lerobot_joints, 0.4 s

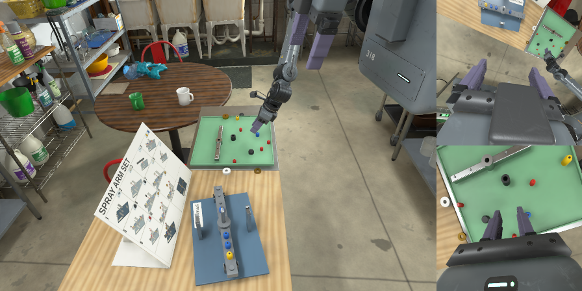R joints 49 81 -114 118 3 -47 -68, 312 -430 941, 46 -19 -87, -39 -92 -1, 33. L joints 150 25 -97 126 -62 43 -155, 306 25 1454, 15 -13 -98, 1 -99 13, 94. Torso joints 625. Base. Camera 538 587 1687, -4 -78 -63, -99 12 -8
{"right_j1.pos": 48.6, "right_j2.pos": 81.5, "right_j3.pos": -113.9, "right_j4.pos": 118.1, "right_j5.pos": 3.5, "right_j6.pos": -46.8, "right_j7.pos": -68.3, "right_grip.pos": 36, "left_j1.pos": 149.8, "left_j2.pos": 25.0, "left_j3.pos": -97.0, "left_j4.pos": 126.5, "left_j5.pos": -62.2, "left_j6.pos": 43.0, "left_j7.pos": -155.1, "left_grip.pos": 100, "t1.pos": 624.8, "forward.pos": 0.0, "left.pos": 0.0, "turn_left.pos": 0.0}

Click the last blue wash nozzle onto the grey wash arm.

{"right_j1.pos": 45.0, "right_j2.pos": 82.2, "right_j3.pos": -115.3, "right_j4.pos": 113.0, "right_j5.pos": 9.2, "right_j6.pos": -43.1, "right_j7.pos": -67.6, "right_grip.pos": 36, "left_j1.pos": 149.8, "left_j2.pos": 24.9, "left_j3.pos": -97.0, "left_j4.pos": 126.5, "left_j5.pos": -62.2, "left_j6.pos": 43.0, "left_j7.pos": -155.1, "left_grip.pos": 100, "t1.pos": 624.9, "forward.pos": 0.0, "left.pos": 0.2, "turn_left.pos": 0.0}
